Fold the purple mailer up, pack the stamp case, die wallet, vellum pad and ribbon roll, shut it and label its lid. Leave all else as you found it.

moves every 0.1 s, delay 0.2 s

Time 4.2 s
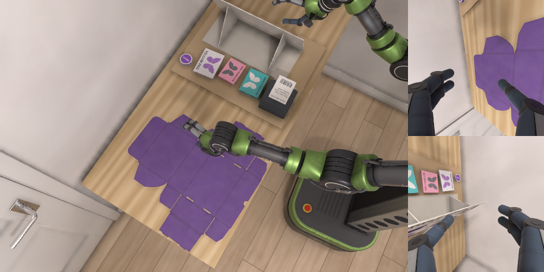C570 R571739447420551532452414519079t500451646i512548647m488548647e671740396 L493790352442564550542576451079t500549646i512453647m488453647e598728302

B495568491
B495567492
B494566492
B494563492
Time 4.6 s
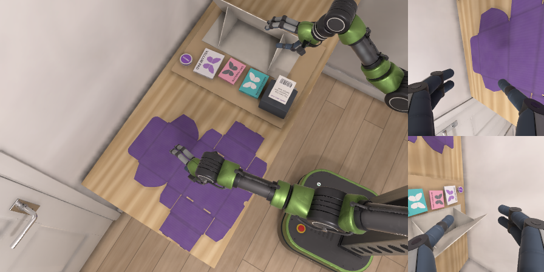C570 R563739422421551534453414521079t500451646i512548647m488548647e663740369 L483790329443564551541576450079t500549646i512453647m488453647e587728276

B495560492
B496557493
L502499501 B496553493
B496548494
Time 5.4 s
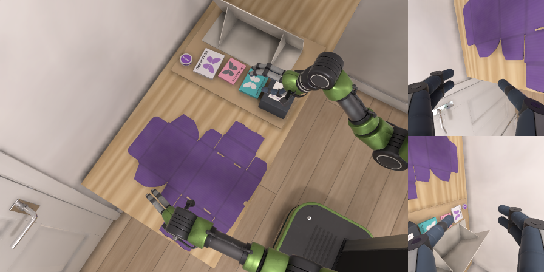C570 R549739381423551538454414522079t500451646i512548647m488548647e646740324 L465791291445564554539576449079t500549646i512453647m488453647e567728235

B498518498
B499512498
hold
hold
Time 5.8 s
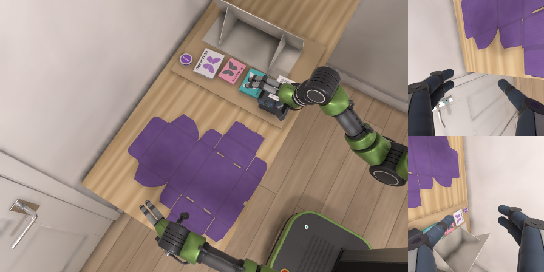C570 R545739371423551538454414523079t500451646i512548647m488548647e642740313 L461791283446564554538576448079t500549646i512453647m488453647e562728225

hold
hold
hold
hold
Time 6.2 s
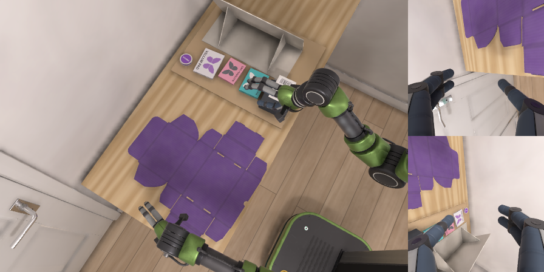C570 R545739371423551538454414523079t500451646i512548647m488548647e642740312 L460791283446564554538576448079t500549646i512453647m488453647e561728225

hold
R501503499e499504501 L501503499e498502501
R501511500e499511501 L501511500e498510501
R501521500e499520500 L501520500e498518501
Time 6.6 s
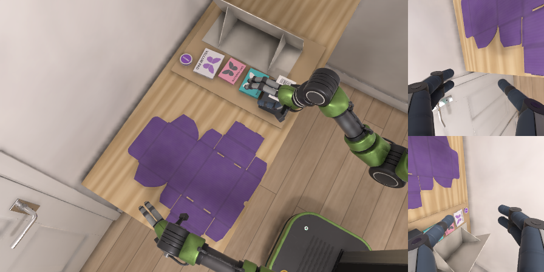C570 R545739371423551538454414523079t500451646i512548647m488548647e642740312 L460791283446564554538576448079t500549646i512453647m488453647e561728224

R501528500e500525500 L501528500e497523502
R501531500e501527499 L501530500e497524502
R501528500e500526500 L501528500e498524501
R501525499e499525501 L501525499e498524501
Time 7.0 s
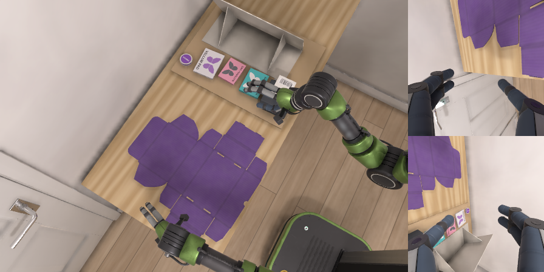C570 R545745371423551538454414523079t500451646i512548647m488548647e642746312 L460797283446564554538576448079t500549646i512453647m488453647e561733225

R501519499e497524502 L501519499e499525501
R501511499e496517503 L501511499e499518500
hold
hold
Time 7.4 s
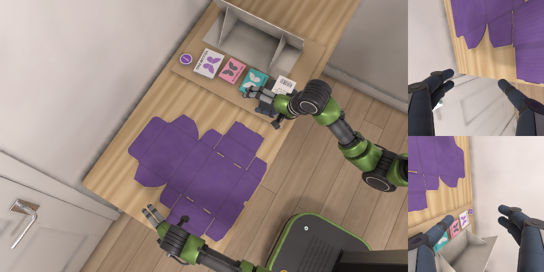C570 R545755371423551538454414523079t500451646i512548647m488548647e642755312 L460806283446564554538576448079t500549646i512453647m488453647e561742225

hold
hold
R488519508 L501501502502499501500
R475537516 L501503505504498501500
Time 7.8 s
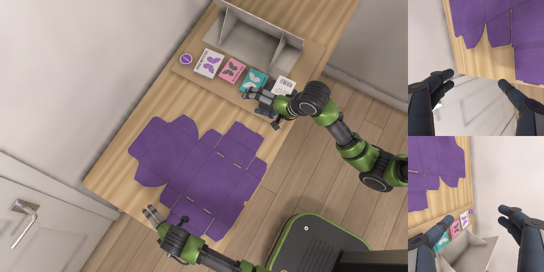C570 R545756371423551538454414523079t500451646i512548647m488548647e642757312 L460807283446564554538576448079t500549646i512453647m488453647e561744224

R467552521 L502504507505497502500
R466558521 L501505507505496502500
R469562519 L502505507505496502500
R473564516500499500500 L502504506506496502500
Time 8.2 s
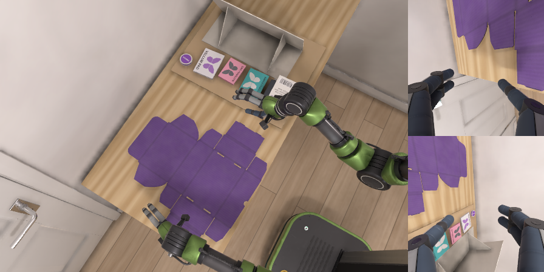C570 R537768376423551538454414523080t500451646i512548647m488548647e640756314 L460808284444561556538579452079t500549646i512453647m488453647e562745224

R478566513 L502504506506496502500
R482568510 L502504506506497502500
R486570507 L501504507506497502500
R491567504 L501504507505497502500
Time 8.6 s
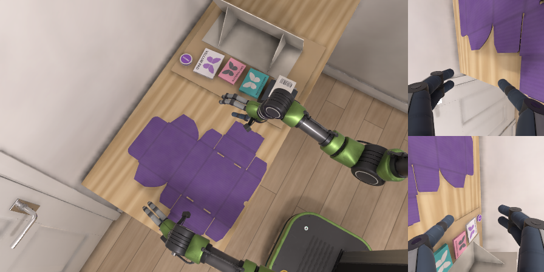C570 R527790382423552538454414523080t500451646i512548647m488548647e635754317 L460810287439556556539583459079t500549646i512453647m488453647e563746224

R496548502
L501500502502499501500
R500507500
hold
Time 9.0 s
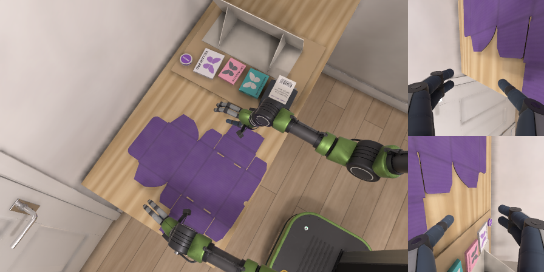C570 R524811383423551537454414523080t500451646i512548647m488548647e631752319 L460811289437552557538585465079t500549646i512453647m488453647e564746225

L501499499
hold
hold
hold
R501499500 L501499500
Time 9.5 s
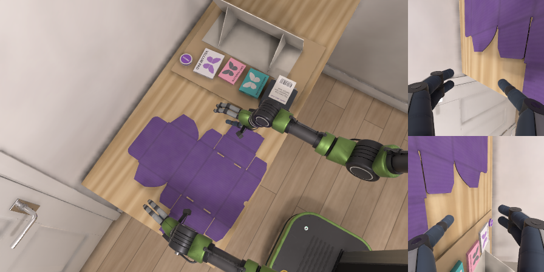C570 R524811383423552538454414523080t500451646i512548647m488548647e630751320 L460811289436551558538586465079t500549646i512453647m488453647e564746225

R501499500
L501499500
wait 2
R501513500 L499513501
R501526500500501500500 L498526503
R502532500 L499531502
R503527499 L502527500
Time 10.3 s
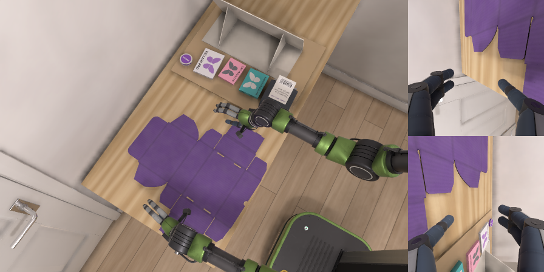C570 R524812384423551538454414523080t500451646i512548647m488548647e630751320 L460812289436551558538586465079t500549646i512453647m488453647e563745225

R508517495 L509517495
R515508490500499500500 L515508490500501500500
R522506485500493500500 L525505484500505499500
R525504483500487499500t500493500 L530503481500509499500t500506500
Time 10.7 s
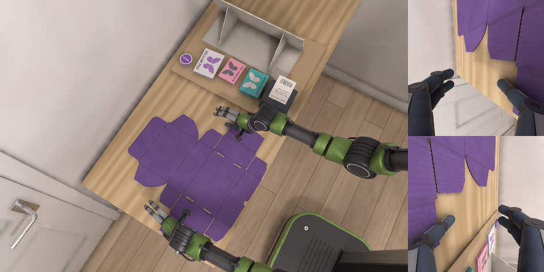C570 R524821384423551538454414523076t500454646i512548647m488548647e628750321 L460821290436551558538586466077t500546646i512453647m488453647e559742227

R526503482500482499500t500491499 L534502480499513500500t500508499
R526503481500480500500t500489499 L535502480499514500500t500509499
R527503481500479500500t500488499 L535502479500514500500t500510499
R527503481500479500500t500487499 L536502479500514500500t500511499
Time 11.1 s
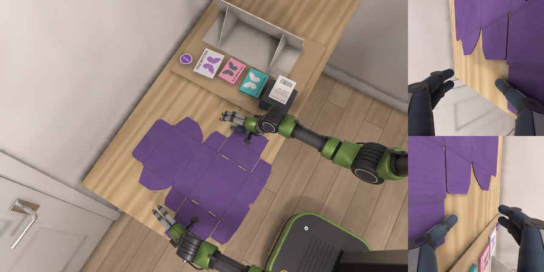C570 R531822379419551529452414517073t500458646i512548647m488548647e635754318 L468822285442551563535586463074t500544646i512453647m488453647e568749221

R527503482500479499500t500486499 L536503479500514500500t500511499
R526503482499479499500t500485499 L536503479500514500500t500512499
R525503483499481500500t500484499 L535503480500514499500t500512499
R523504484499482500500t500484499 L534503481500515499500t500513499
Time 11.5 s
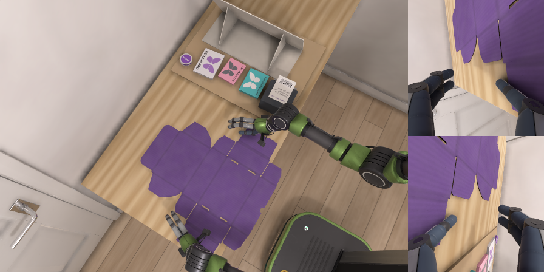C570 R539822372415551509449414505074t500457646i512548647m488548647e643757315 L479822279452551571528586457075t500545645i512453647m488453647e578755214

R521504485500485500500t500483498 L529503484500514499500t500514499
R517504487500488499500t500482498 L524503487499513500500t500514499
R513505491499492499500t500482498 L516504491499509499500t500515499
R507504494499495499500t500481498 L510503496
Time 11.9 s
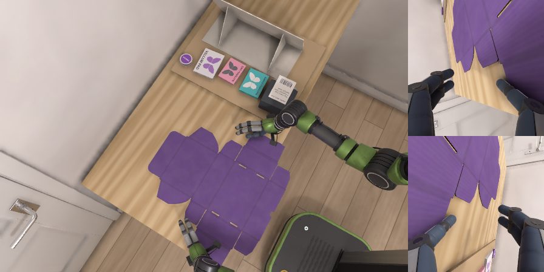C570 R546822368414551492450414494075t500455646i512548647m488548647e646758314 L490822273464551578521586453076t500546645i512453647m488453647e585758210

R502498498499494499500 L503497500500506499500t500515499
R497491500499492499500t500480497 L498491503500508499500t500516499
R494485502499489499500t500481497 L495485504500511499500t500515498
R492483504500489499500 L492482505500511500500
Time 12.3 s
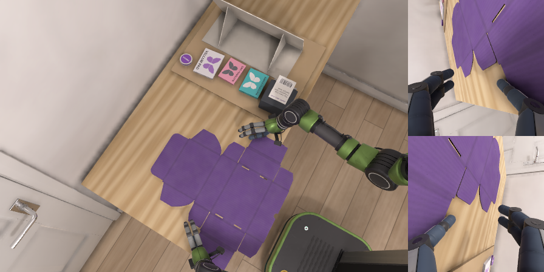C570 R548821366415551485450414490077t500453646i512548647m488548647e647758314 L493821272471551581516586451078t500548646i512453647m488453647e586758209

R494486503500492500500t500491498 L494485504500508500500t500505499
Rt500504501 Lt500493501
Rt500513503 Lt500489501
Rt500514502 Lt500490501
